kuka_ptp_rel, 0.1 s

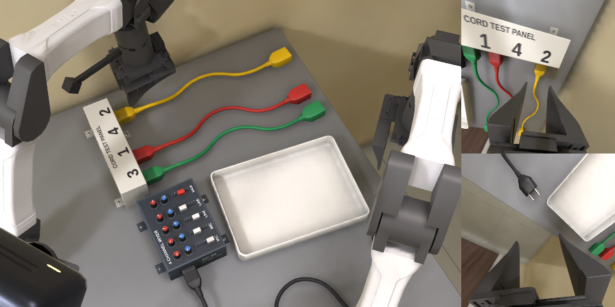R joints 1 26 73 81 89 -1, 400 -292 118, -1 2 -100, -3 100 2, 75. L joints 14 25 79 73 89 -29, 410 234 97, 4 -3 -100, 68 74 0, 40. Camera -198 -225 1120, 46 19 -87, 33 -94 -3

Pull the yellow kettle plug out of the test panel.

L: PTP_REL {A1 0.00, A2 0.00, A3 0.14, A4 -0.12, A5 0.00, A6 -0.57}
